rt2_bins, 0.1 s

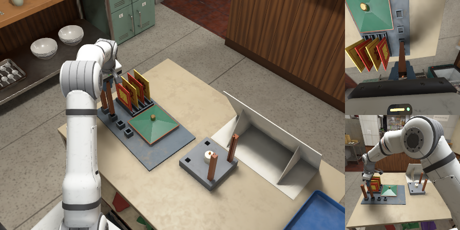R 571 422 217, 5 21 -98, -97 22 0, 17. Base. Camera -85 -384 1207, 53 38 -76, 59 -81 1

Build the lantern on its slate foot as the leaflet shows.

0 128 128 128 128 128 128 254 128 128 128
